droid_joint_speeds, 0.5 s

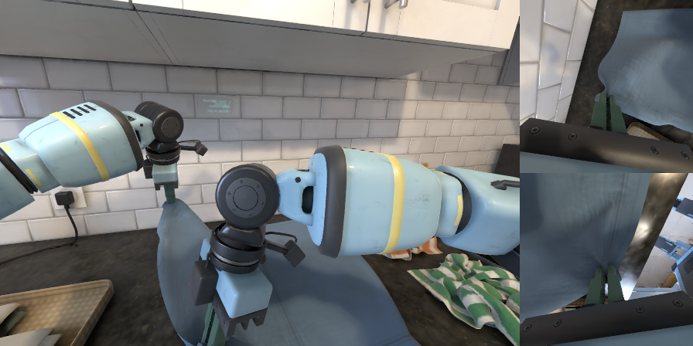R joints 143 12 -91 96 121 -78 141, 416 62 1004, -15 25 -96, -85 -53 0, 6. L joints 144 21 -92 52 85 -95 -38, 703 237 1091, 33 15 -93, -86 -35 -36, 3. Torso joints 335. Base. Head 0 15. Camera 231 0 1284, 97 0 -26, 0 -100 0

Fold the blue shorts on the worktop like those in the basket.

[-0.07, 0.10, 0.05, 0.01, 0.06, 0.05, -0.04, 0.96, 0.03, -0.11, -0.03, -0.06, -0.11, -0.02, 0.00, 0.99, 0.000, 0.000, 0.000, 0.000, 0.00, 0.00]
